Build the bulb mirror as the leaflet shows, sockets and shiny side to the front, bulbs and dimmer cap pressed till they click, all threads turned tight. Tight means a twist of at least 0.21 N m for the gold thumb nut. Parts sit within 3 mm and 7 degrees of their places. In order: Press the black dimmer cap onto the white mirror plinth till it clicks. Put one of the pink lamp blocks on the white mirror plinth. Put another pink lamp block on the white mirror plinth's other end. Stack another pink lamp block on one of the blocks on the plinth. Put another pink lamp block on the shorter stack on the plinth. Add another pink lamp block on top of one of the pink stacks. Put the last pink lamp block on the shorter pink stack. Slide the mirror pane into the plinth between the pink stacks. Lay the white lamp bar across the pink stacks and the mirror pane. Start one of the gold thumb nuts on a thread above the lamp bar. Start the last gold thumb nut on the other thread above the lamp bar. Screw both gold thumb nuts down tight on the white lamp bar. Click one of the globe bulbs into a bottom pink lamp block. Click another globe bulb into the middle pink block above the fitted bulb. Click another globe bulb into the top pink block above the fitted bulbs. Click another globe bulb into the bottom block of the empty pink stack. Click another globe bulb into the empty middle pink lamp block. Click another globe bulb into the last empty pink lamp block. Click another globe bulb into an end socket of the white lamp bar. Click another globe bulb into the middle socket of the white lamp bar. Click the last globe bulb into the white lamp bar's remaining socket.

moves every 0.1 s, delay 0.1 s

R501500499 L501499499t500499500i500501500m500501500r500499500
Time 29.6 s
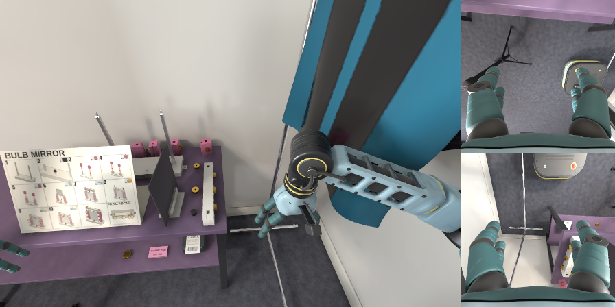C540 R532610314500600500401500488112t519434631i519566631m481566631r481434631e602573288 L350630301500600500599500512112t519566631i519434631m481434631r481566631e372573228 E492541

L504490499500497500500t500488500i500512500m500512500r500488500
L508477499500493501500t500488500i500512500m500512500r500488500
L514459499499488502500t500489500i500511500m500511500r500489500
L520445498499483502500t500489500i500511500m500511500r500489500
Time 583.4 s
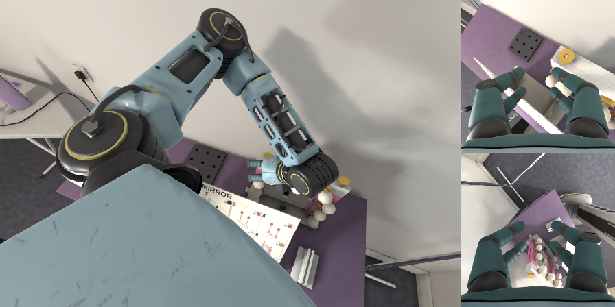C555 R617604243500600500415500447039t518473631i519528631m481527631r481473631e600562170 L518626324469580551594520527039t519528631i519472631m481472631r481528631e489549347 E552556

L470510511503467490500
L471511511504466490500
L470512513504466490500
L468514517504467489500
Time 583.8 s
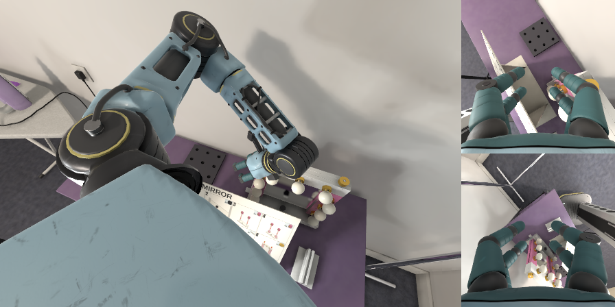C555 R618604243500600500415500447039t518473631i519528631m481527631r481473631e600562170 L508630328461584539578507563039t519528631i519472631m481472631r481528631e476551351 E552556

L463520527503470486500
L460526537502475481500
L458532546499482476500
L459534552498490473500
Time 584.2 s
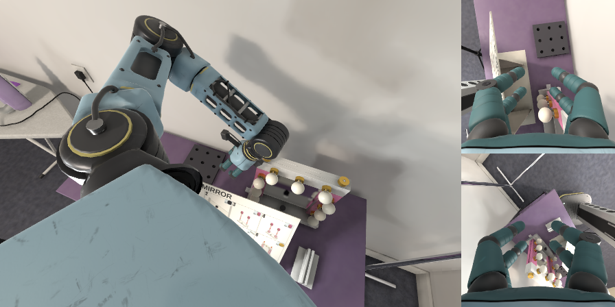C555 R617604243500600500415499447039t518473631i519528631m481527631r481473631e600562170 L497637336463589527549494587039t519528631i519472631m481472631r481528631e455553351 E552556

L463534553496497473500
L468531551496502474500
L475526542496504478500
L481519533497503483500
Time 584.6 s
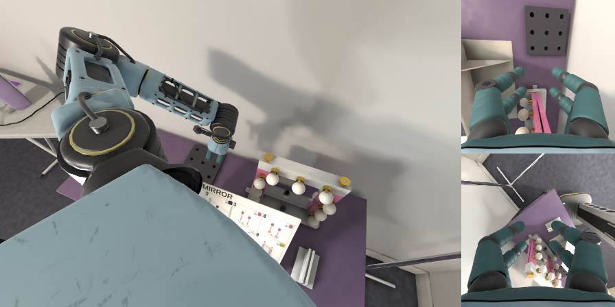C555 R618604243500600500415500447039t518473631i519528631m481527631r481473631e601562170 L486649354490598519538486592039t519528631i519472631m481472631r481528631e427553341 E552556

L489510519499502490500
L495504509
hold
hold
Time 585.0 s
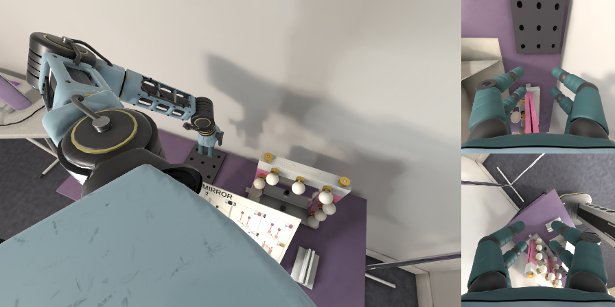C555 R618604244500600499415499447039t518473631i519528631m481527631r481473631e601562170 L481654363506599516537483591039t519528631i519472631m481472631r481528631e420553336 E552556

hold
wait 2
L501499498
hold
hold
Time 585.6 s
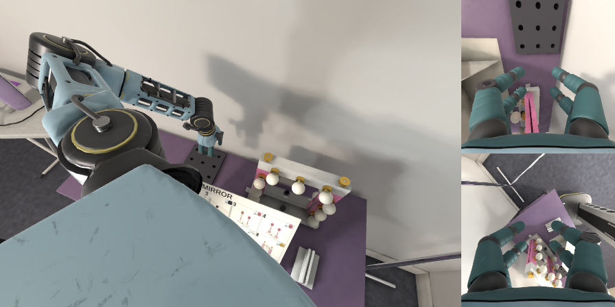C555 R618604243500600499415500447039t518473631i519528631m481527631r481473631e600562170 L481654363506599516538483591039t519528631i519472631m481472631r481528631e420553336 E552556

hold
hold
hold
hold
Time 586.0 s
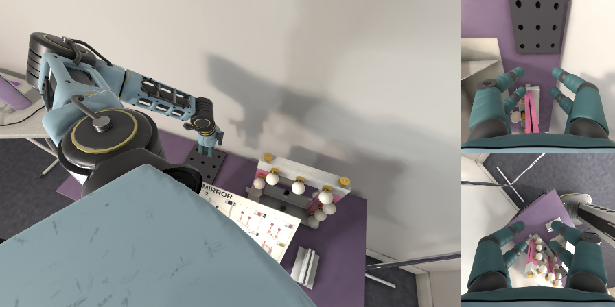C555 R618604243500600499415500447039t518473631i519528631m481527631r481473631e600562170 L481654363506599516538483591039t519528631i519472631m481472631r481528631e420553336 E552556

hold
hold
hold
hold
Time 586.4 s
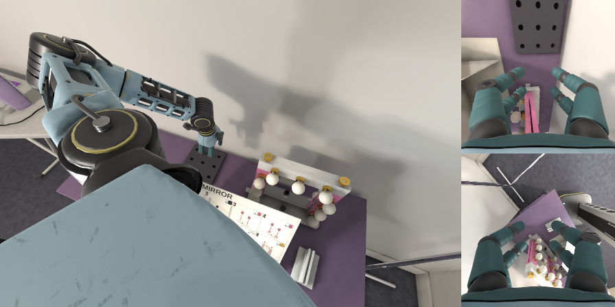C555 R618604243500600499415500447039t518473631i519528631m481527631r481473631e600562170 L481654363506599516538483591039t519528631i519472631m481472631r481528631e420553336 E552556

done
